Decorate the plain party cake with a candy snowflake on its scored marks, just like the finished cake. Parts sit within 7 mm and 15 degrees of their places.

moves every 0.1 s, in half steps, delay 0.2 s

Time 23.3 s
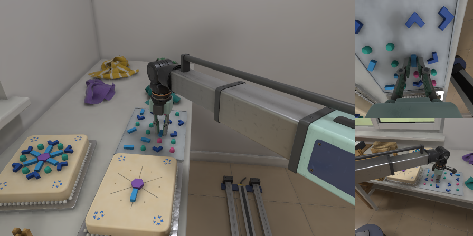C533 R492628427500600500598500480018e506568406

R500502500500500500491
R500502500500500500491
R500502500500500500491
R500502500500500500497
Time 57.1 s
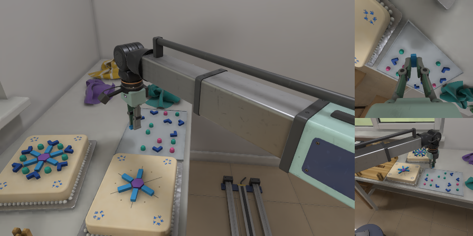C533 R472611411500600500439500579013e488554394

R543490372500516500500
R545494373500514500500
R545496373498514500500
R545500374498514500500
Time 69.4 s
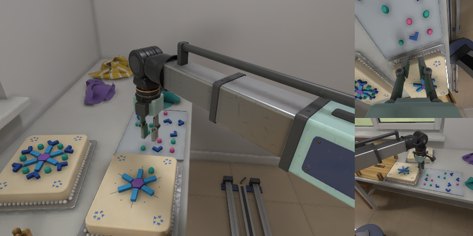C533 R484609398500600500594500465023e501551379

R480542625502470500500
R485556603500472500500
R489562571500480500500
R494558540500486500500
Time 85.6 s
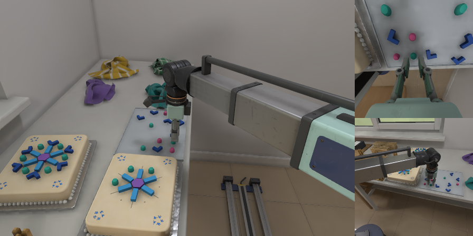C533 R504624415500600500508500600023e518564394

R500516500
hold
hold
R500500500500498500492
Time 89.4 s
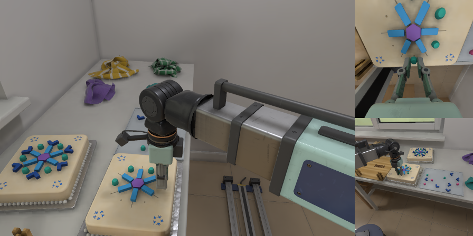C533 R497615355500600500507500600017e516556338

hold
hold
hold
hold
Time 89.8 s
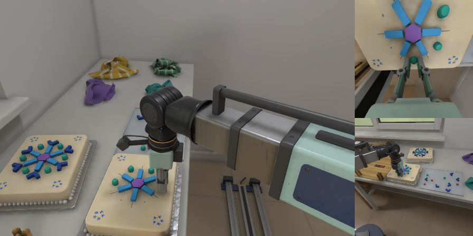C533 R497618355500600500507500600022e516559338

R500496500
R500492500
R500480500
R499470504
R497462524500508500500
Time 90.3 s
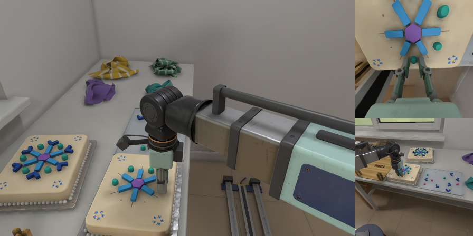C533 R497617355500600500507500600023e516558338

R491460551500516500500
R484466589500524500500
R478474616498530500500
R474486634500534500500
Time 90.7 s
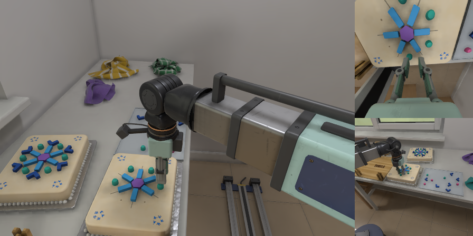C533 R496611359500600500512500599023e515554341

R474492642500536500500
R474496644500536500500
R474498644500536500500
R474502644500538500500
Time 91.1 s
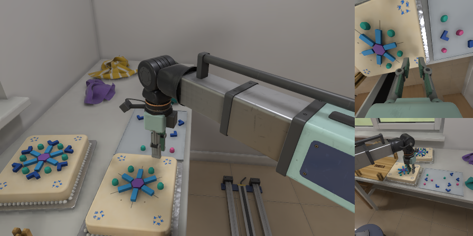C533 R492609380500600500531500595023e510551360

R474504644500538500500
R474508642502536500500
R474512642502536500500
R475520640502536500500
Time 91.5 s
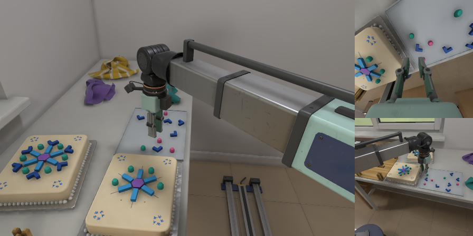C533 R488609404500600499550501587023e505551382

R475528638500536500500
R476542624500534500500
R480552606500530500500
R487558573502524500500
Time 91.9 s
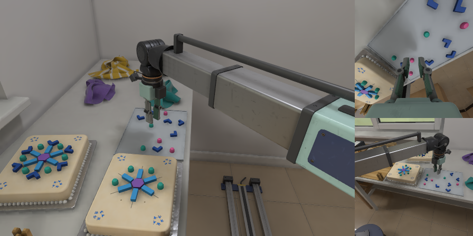C533 R484612426500600499566501575023e500554403

R493556543502516500500
R498542520
R500526508
R500512502
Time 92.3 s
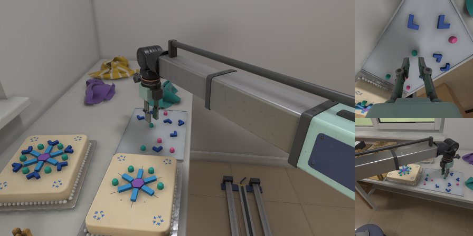C533 R482621438500600500575500566023e497561417

R500504500
hold
hold
R500514500
R500528500
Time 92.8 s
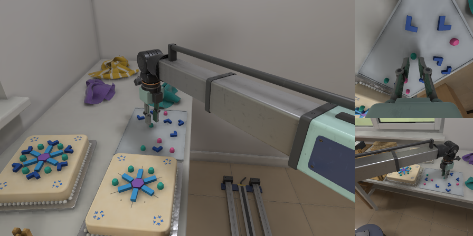C533 R482623438500600500576500565023e497565418

R500534500
R500528500
R500518498
hold
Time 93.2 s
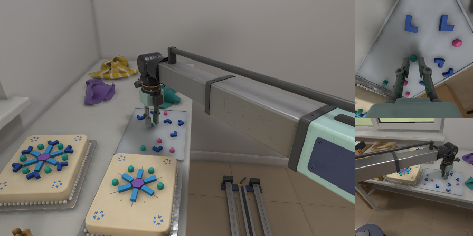C533 R482627438499600500576500565023e497567418

R500504500
R500500500500500498492
hold
R500500500
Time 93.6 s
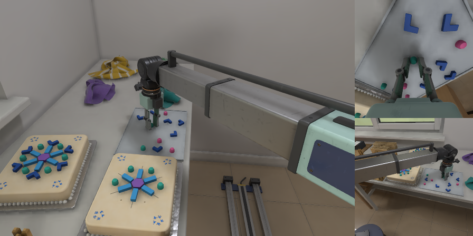C533 R482629438499600500576500565023e497569418

hold
R500500500
R500488500
R500474500
R501456494500502500500
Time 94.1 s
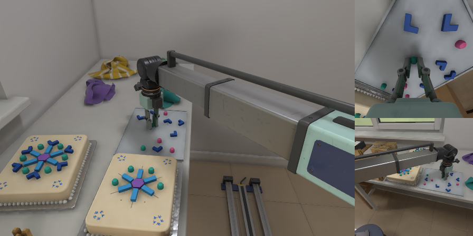C533 R482629438500600500576500565017e496569418

R501444484
R502436460500506500500
R504434433500506500500
R506442403500508500500
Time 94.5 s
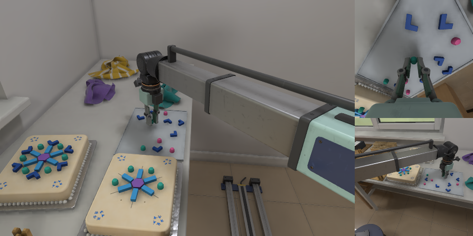C533 R482623437500600500576500565017e496564417

R506454385500510500500
R508464373498510500500
R509474369498510500500
R507480367498510502500
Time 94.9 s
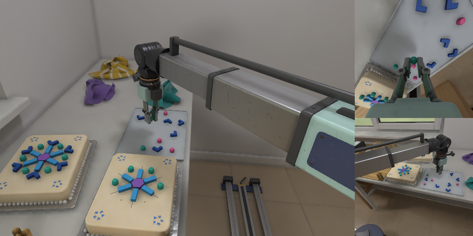C533 R483613424500600501579499562017e498556404

R507486367500510500500
R508488365500510500500
R509492367500510500500
R509494367500510500500
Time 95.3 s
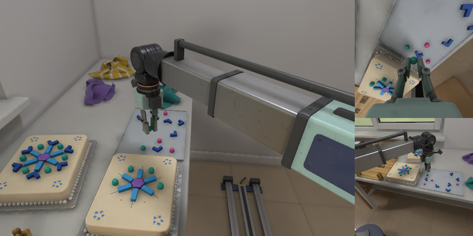C533 R484610403500600500582500557017e500552384

R510496365500510500500
R508498365498510500500
R508500365498510500500
R508500365498510500500
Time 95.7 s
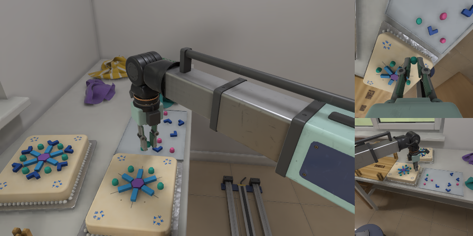C533 R485609381500600501585499552017e503551363

R509502367500510500500
R508502375500508502500
R507506387500508502500
R506512411
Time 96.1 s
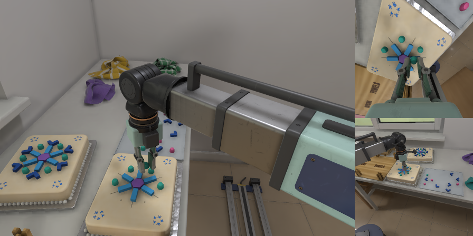C533 R486609359501600500588499547017e505551343

R505518438498504500500
R501518464
R500514482
R499508494
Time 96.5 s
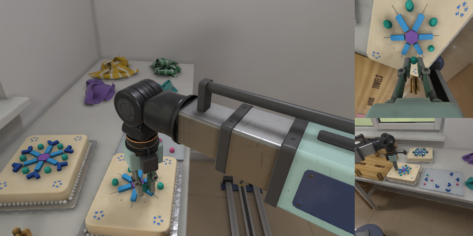C533 R487610344500600501590500544017e508553329

hold
hold
hold
R502512498
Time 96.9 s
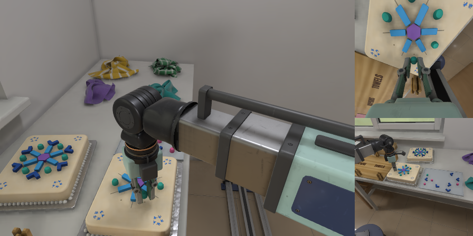C533 R487612341500600500590500544017e508554327

R503522496
R501530496
R501528496
R500522498
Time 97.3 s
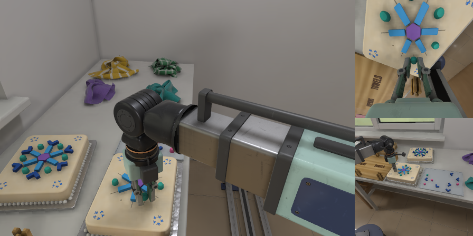C533 R487614341500600500590500544017e508555327

R500516500500500500506
hold
hold
hold
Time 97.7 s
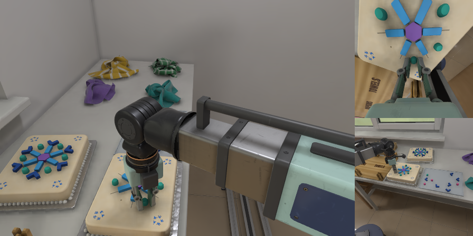C533 R487618341500600500590500544022e508559327

hold
R500496500
R500492500
R500482500
R500472502500502500500
R498462520500506500500
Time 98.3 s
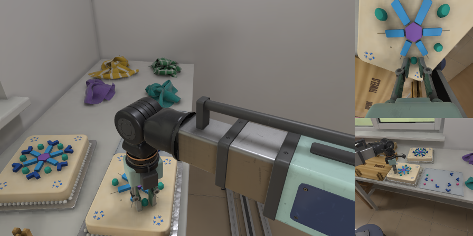C533 R487617341500600500590500544023e508559327

R493458542500512500500
R489464573500518500500
R483474599500524500500
R479484618500526500500
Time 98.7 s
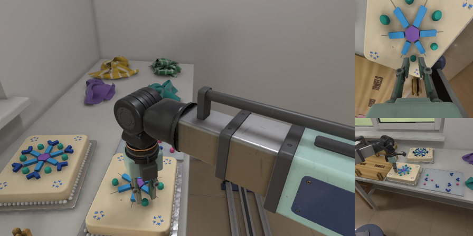C533 R487612343500600500591500541023e508554329

R478492626500528500500
R479498628500528500500
R479502628502528500500
R480506627502528500500
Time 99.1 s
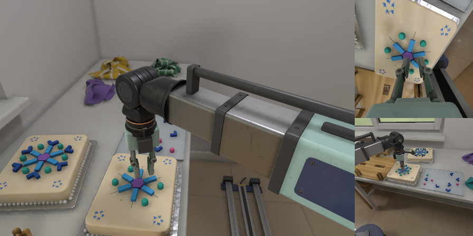C533 R484609360500600499596500528023e504551345

R480512627502528500500
R480522627500528500500
R481530623500528500500
R483544609500526500500
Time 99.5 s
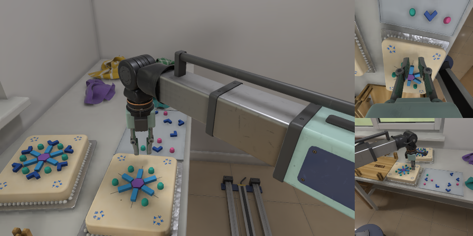C533 R481609381500600500599500513023e499552364

R486554587502524500500
R490558559502518500500
R495554534502512500500
R497540516
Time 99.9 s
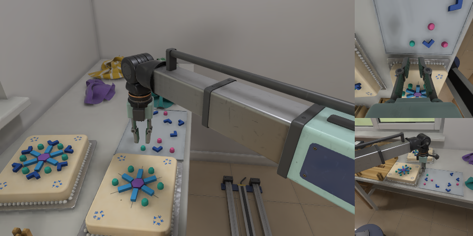C533 R478616399500600499600500498023e495557381

R501526506
hold
R500504500
hold
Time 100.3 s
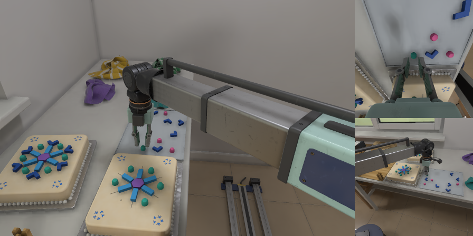C533 R477623404500600500600500493023e494564385

hold
hold
R500514500
R500528500
R500534500
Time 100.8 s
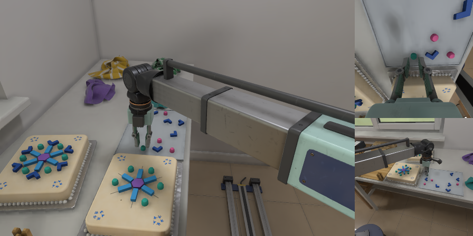C533 R478623404500600500600500493023e495564385

R500530500
hold
hold
hold
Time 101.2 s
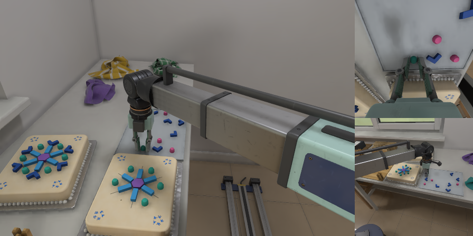C533 R478628404500600500600500493023e494568385

R500500500500500500492
hold
hold
hold
R500498500
